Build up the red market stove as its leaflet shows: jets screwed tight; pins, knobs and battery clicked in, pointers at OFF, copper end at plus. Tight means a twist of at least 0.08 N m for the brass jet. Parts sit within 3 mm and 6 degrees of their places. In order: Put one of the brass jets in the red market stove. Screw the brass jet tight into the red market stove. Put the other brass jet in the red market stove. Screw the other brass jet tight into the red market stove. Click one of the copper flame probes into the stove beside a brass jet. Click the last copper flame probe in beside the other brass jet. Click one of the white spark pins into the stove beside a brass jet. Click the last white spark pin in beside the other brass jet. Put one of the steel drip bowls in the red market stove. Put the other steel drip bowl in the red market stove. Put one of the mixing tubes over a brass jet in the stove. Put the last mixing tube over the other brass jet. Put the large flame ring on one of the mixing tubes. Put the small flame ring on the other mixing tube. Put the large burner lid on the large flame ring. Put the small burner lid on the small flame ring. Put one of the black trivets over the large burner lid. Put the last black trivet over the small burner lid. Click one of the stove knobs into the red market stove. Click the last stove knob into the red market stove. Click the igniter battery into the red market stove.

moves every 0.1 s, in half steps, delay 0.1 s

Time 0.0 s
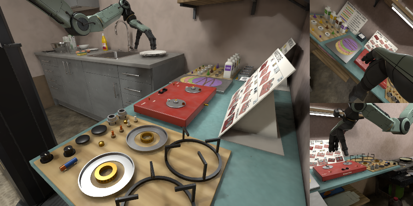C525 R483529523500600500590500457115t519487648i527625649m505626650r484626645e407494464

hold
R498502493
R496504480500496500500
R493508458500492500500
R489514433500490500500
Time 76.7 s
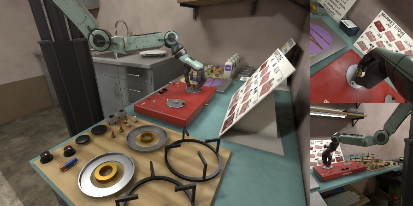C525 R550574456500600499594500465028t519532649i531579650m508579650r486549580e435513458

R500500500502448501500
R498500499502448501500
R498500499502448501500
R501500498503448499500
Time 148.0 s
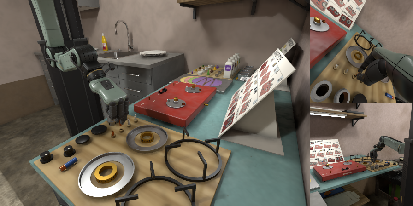C525 R465579378500600500577500436000t519545648i522566650m508553576r486551568e379530455

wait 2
R507496504
R516494514500498500500
R533488526500494500500
R550482540501492498500
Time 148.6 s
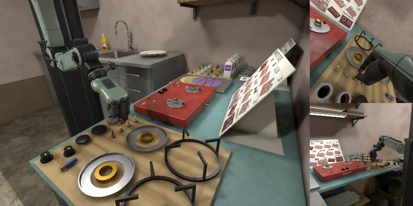C525 R467578379500600500577500436000t519545648i522566650m508554576r486551568e379530454

R565478552501490498500
R575474559499488497500
R580472563499486497500
R581472566501486498500
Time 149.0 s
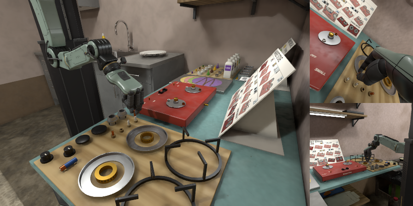C525 R481574390501600500581499442000t519545648i522566650m508554576r486551568e382529452

R582470564501488498500
R580472563501488496500
R579474565501486496500
R581474566501486498500t503512497
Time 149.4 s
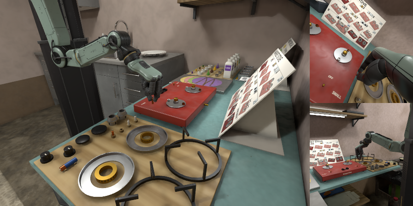C525 R499568404502600499587498450000t519545648i522566650m508554576r486551568e391529449

R582478564501486498500
R584482564501486496500
R583490566501486496500
R583496566501488496500
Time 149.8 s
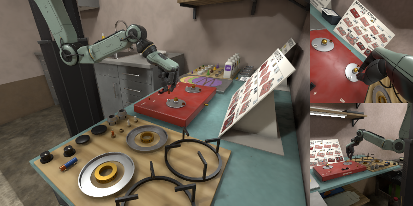C525 R517563418504600499591497460000t519545648i522566650m508554576r486551568e404526448

R583500566501488496500
R583502566501486498500
R583502566501486498500
R583502566501486496500
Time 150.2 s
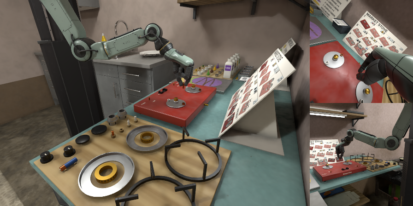C525 R535563433504600500595496469000t519545648i522566650m508554576r486551568e419522449

R578502563501488496500
R570504556501488496500
R553516542501492496500
R535528527501494496500
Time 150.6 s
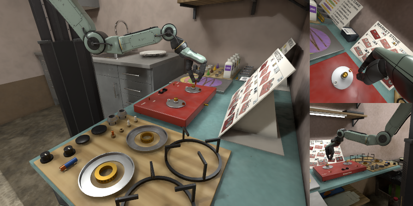C525 R553564447505600501597495478000t519545648i522566650m508554576r486551568e433514452

R517530512
R506524502
R501514498
R499504497
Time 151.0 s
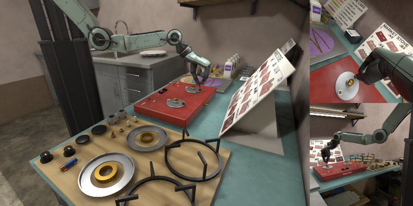C525 R558569451506600501598494481000t519545648i522566650m508554576r486551568e438511453

hold
hold
hold
R501504498499500497500
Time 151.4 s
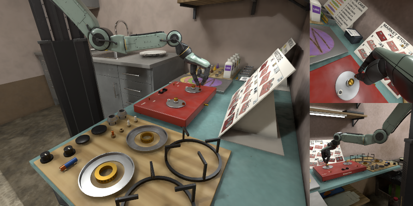C525 R558570451507600501598494481000t519545648i522566650m508554576r486551568e437511453

R501508496497500497500
hold
hold
hold
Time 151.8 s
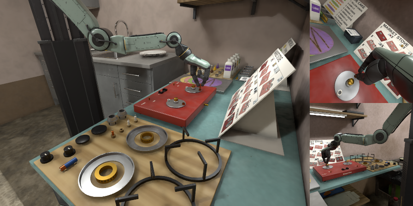C525 R558571450508600500598492481000t519545648i522566650m508554576r486551568e437512453

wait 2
R500500500499500502500
R500500500500500506500
R502502501t504512496
R502504501
R500506500
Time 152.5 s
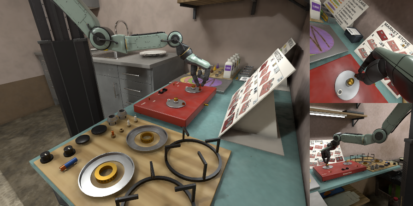C525 R558571451506600500598494481000t519545648i522566650m508554576r486551568e439510453

R498506499
hold
hold
hold
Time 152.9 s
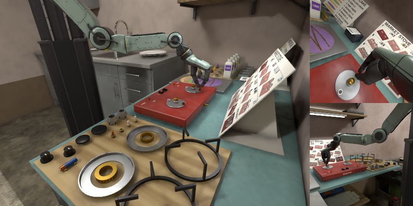C525 R558572450506600500598495481000t520545648i522567650m508554576r486551568e439510453

hold
hold
R500506500
R500512500
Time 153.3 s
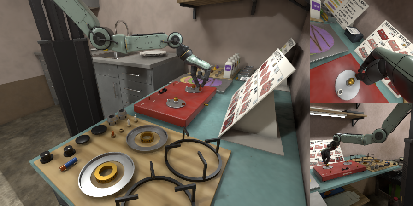C525 R558572450506600500598495481000t520545648i522567650m508554576r486551568e439510453

R500516500
R498518499
hold
hold
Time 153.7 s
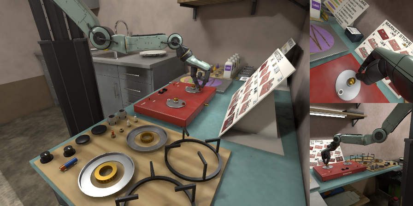C525 R558574451506600500598494481000t520545648i522567650m508554576r486551568e439510453

R498506499
R498502499
R500498500
R500496500t502512496
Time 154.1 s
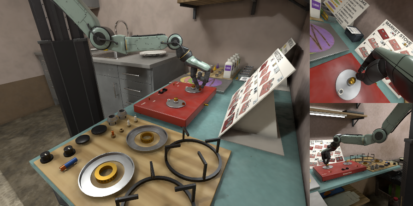C525 R558574450506600500598494481000t520545648i522567650m508554576r486551568e439510453

hold
R500496500
hold
hold
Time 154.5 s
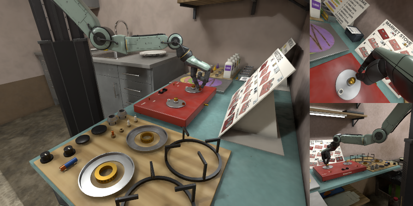C525 R558574450505600500598495481000t520545648i522567650m508554576r486551568e439510453

hold
Rt501506498i501494498
Rt500501500i500500501
Rt500499500i500501500
hold
Rt500499500i500501499
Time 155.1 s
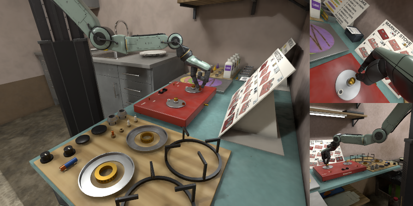C525 R558573450506600500598495481000t520543649i522568650m508554576r486551568e439510453

hold
Rt500495500i499505500m500500501r500500501
Rt500494500i499507500m500500502r500498506
Rm500498508r500499506
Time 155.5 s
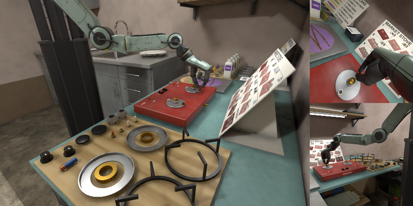C525 R558573450506600500598495481003t520541649i521571650m508554576r486551568e439510453

Rm500496508r500499506
Rm500499508r500499506
Rm500501505r500499505
Rm500502504r500499504
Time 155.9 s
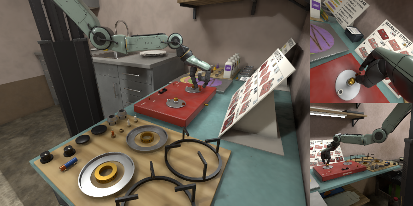C525 R558573450505600500598495481008t520537649i521576650m508552585r486549576e439510453

Rm500500503
hold
Rm500500502r500500501
hold
R498492499
R498482499
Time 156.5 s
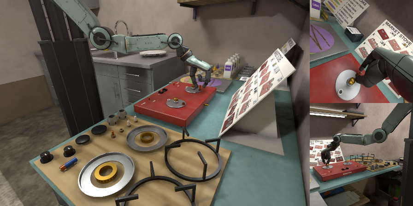C525 R558573450505600500598495481008t520537649i521576650m508552589r486549579e439510453

R497468497
R492452493500498500500
R477454481500494500500
R455474464499488502500
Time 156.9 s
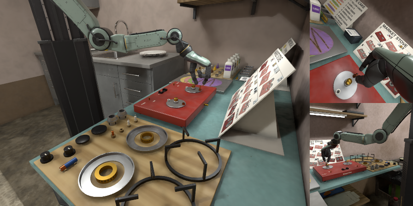C525 R558568450506600500598494481008t520537649i521576650m508553590r486549580e437511453

R436494446501484503500
R425502436501480503500
R418506430501478503500
R416506429501478503500
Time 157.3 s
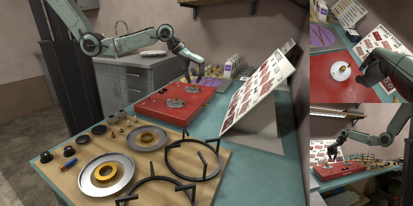C525 R547563441506600500599495491008t520537649i521576650m508553590r486549580e427518448

R418506432499478504500
R418508432499478504500
R416508429501478503500
R416508429501478503500
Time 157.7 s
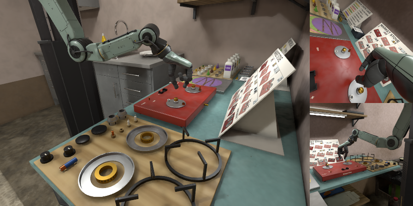C525 R527564425504600501599496509008t520537649i521576650m508553590r486549580e414523443

R416510429499478504500
R418514432499478504500
R418516432501478504500
R418518430501478504500
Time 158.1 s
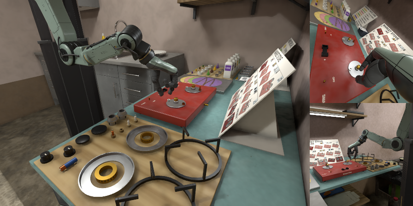C525 R508566410504600501597496526008t520537649i521576650m508553590r486549580e405525439

R418520430499478504500
R418522432499478504500
R418522432499478504500
R418522432499478504500
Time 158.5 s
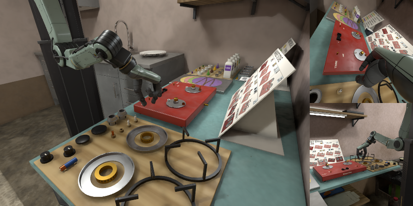C525 R493569397502600501592498540008t520537649i521576650m508553590r486549580e401525434

R418522432499480502500
R420520430499480502500
R423518436499480504500
R431516443499482504500
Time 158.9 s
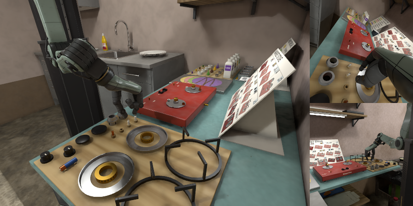C525 R473574380502600500583498555008t520537649i521576650m508553590r486549580e398524428

R446514454499486504500
R464510471499490504500
R482504483499494502500
R494502494
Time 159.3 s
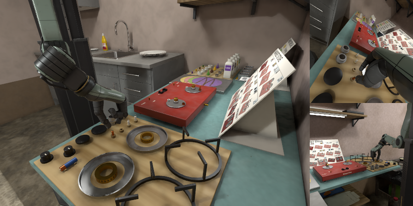C525 R461577370501600500577499564008t520537649i521576650m508553590r486549580e398522422

hold
hold
hold
hold
R500510500
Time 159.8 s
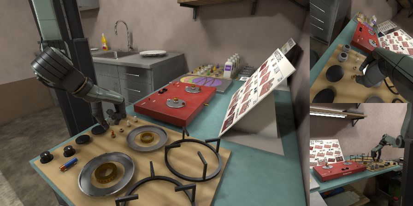C525 R460577370500600500576500565008t520537649i521576650m508553590r486549580e398522421

R500522500499500502500
R500532500
R500534500
R500526500
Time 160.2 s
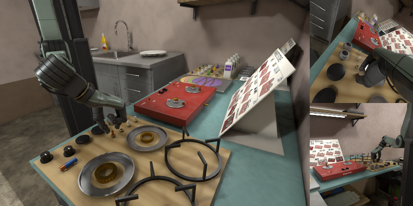C525 R460583370499600500576501565008t520537649i521576650m508553590r486549580e398522421

R500514500500500500500
hold
hold
Rt500502500
Rt500505500i500497500
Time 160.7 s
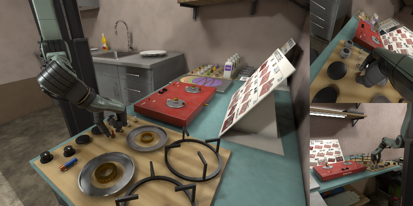C525 R460585370499600500576501565008t520537649i521576650m508553590r486549580e398522420

hold
Rt500505500i500497500
Rt500504500i501496500
Rt499504500
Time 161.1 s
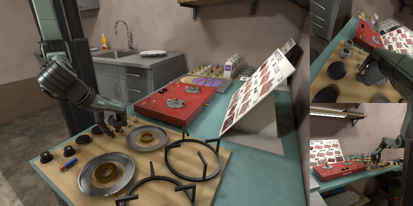C525 R460585370499600500576501565002t520541649i521573650m508553590r486549580e398522420

Rt499504500i500496500
Rt500504500i500496500
Rt501500500
Rt501505499i501497499m500500499r500500499
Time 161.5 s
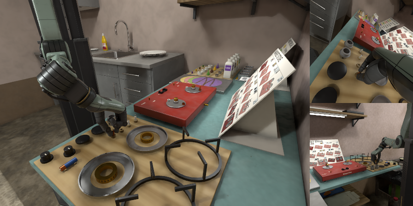C525 R460585370499600500576501565000t519545649i521570650m508553590r486549580e398522420

Rt501510496i501492497m500500496r500500496
Rt501515494i502489495
Rt501514495i502488496m500500496r500500496
Ri502487496m500500496r500500497
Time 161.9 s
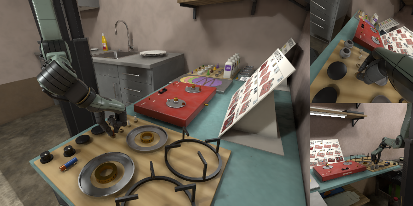C525 R460585370499600500576501565000t519547648i522568650m508553587r486549577e398522420

R500496500m500500496r500500497
R500488500m500500496r500501497
R500480500m500500496r500501497
R500474500
